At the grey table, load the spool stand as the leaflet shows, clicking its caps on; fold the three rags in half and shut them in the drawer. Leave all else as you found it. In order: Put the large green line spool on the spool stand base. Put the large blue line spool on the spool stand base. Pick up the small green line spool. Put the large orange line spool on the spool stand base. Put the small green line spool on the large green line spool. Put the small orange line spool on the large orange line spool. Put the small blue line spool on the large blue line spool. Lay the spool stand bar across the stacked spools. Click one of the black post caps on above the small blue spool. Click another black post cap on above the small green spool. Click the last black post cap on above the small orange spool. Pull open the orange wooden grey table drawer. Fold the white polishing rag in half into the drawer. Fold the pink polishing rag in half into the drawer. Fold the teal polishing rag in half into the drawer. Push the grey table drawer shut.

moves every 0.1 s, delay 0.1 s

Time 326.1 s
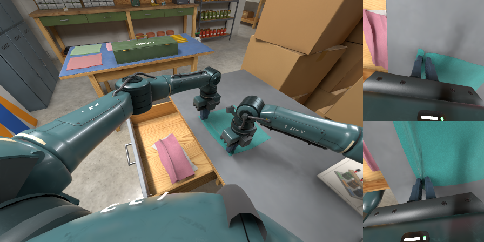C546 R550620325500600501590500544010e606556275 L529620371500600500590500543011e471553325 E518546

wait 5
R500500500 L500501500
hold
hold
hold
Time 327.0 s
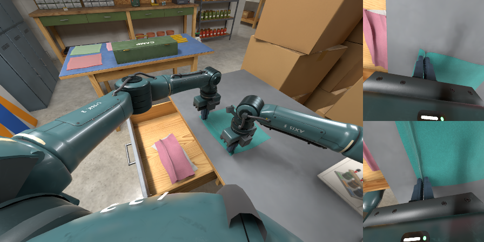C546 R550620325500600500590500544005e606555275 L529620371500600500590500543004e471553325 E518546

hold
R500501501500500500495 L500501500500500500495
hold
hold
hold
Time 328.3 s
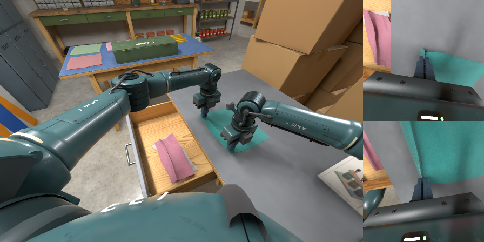C546 R550615325500600500590500544003e606554275 L529616371500600500590499543002e469552326 E518546

R493476498 L493475499
R492476498 L492475499
R490475498 L490474498
R488474497 L487475497
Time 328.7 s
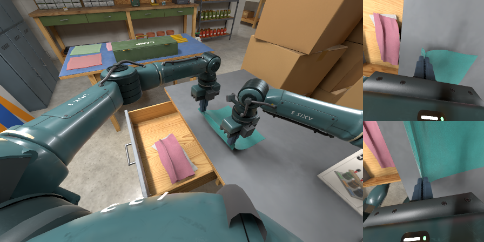C546 R547605324500600500590500544003e606550277 L526605370501600500590499543002e464547328 E518546

R485473496 L484474497
R482473496 L482473497e480484504
R479473495 L480473496
R477474494 L478474495
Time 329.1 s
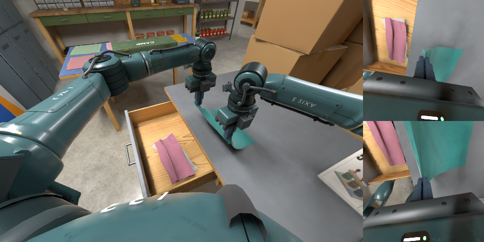C546 R540594323500600500590500544003e603545280 L519594369500600500590499543002e456542329 E518546

R476477494 L476477494
R475480494 L474480494
R473485493 L472485494
R472489493 L472488493
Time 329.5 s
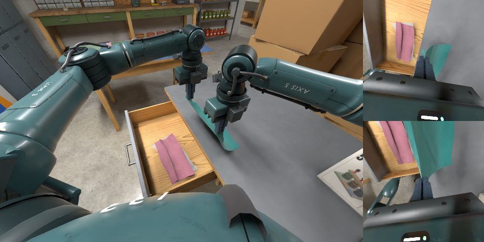C546 R528584320500600500590500544003e595539285 L507585366501600500590499543002e442537329 E518546

R470492493 L470492493
R467492492 L468493492
R466494491 L466495492
R466496491 L466496491
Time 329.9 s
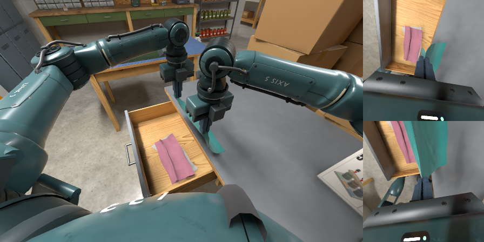C546 R517581317500600500590500544003e587537288 L496582363501600500590499543002e432537328 E518546

R468498491 L467498491e468497489
R469500491 L468500492
R469504491 L469504492
R468508491 L469508491
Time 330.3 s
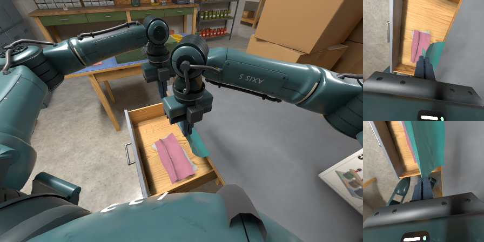C546 R504580313500600500590500544003e577536292 L483580359501600500590499543002e419535323 E518546

R470513492 L470513492
R473515493 L473515493
R479516494 L479516494
R485517495 L485517496
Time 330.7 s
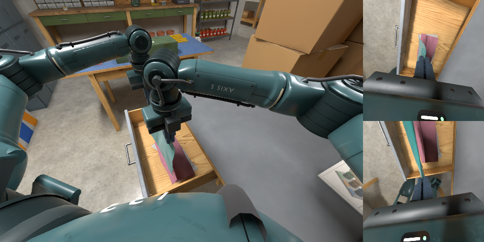C546 R492585310500600500590500544003e566537294 L471585356501600500590499543002e408538317 E518546

R489519496 L489519497
R492521497 L491521498
R494522498 L494523499
R497522499 L496522499501500500500
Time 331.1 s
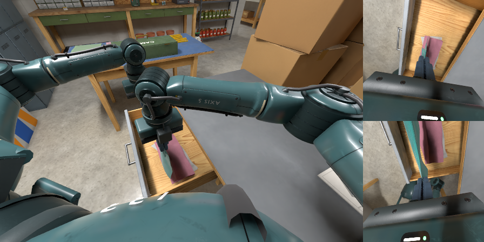C546 R487593309500600500590500544003e562541294 L466593354501600500590500543002e403541314 E518546

R498515499 L498515500
hold
R500500500
hold
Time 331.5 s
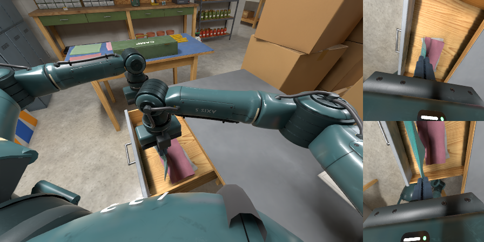C546 R487598308500600500590500544003e561544294 L466598354501600500590499543002e402543313 E518546

hold
hold
hold
hold
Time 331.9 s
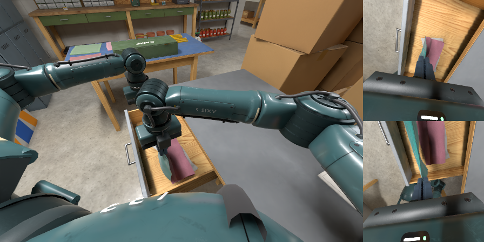C546 R487598309500600500590500544003e561544294 L466598354501600500590499543002e402543313 E518546

L500500500
hold
hold
hold
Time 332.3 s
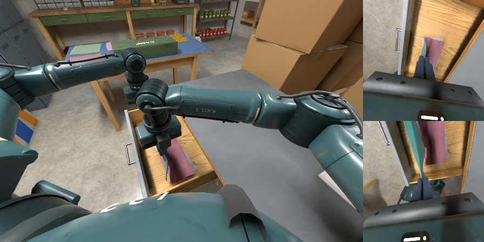C546 R487598309500600500590500544003e561544294 L466598354501600500590499543002e402543313 E518546

hold
hold
hold
hold
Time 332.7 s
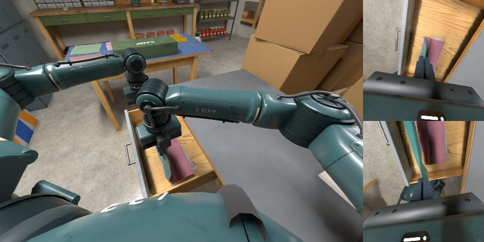C546 R487598309500600500590500544003e561544294 L466598354501600500590499543002e402543313 E518546

hold
hold
hold
hold
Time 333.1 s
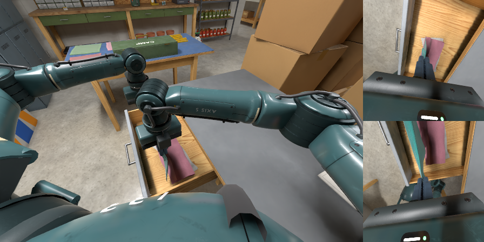C546 R487598309500600500590500544003e561544294 L466598354501600500590499543002e402543313 E518546

hold
hold
hold
hold
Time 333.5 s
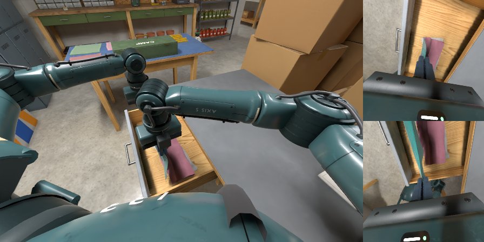C546 R487598309500600500590500544003e561544294 L466598354501600500590499543002e402543313 E518546

hold
hold
hold
hold
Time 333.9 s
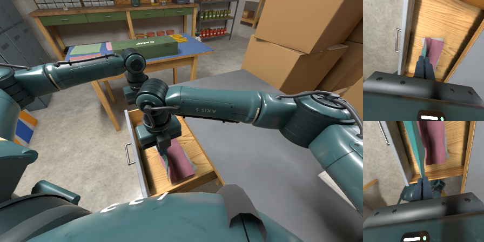C546 R487598309500600500590500544003e561544294 L466598354501600500590499543002e402543313 E518546

hold
hold
hold
hold
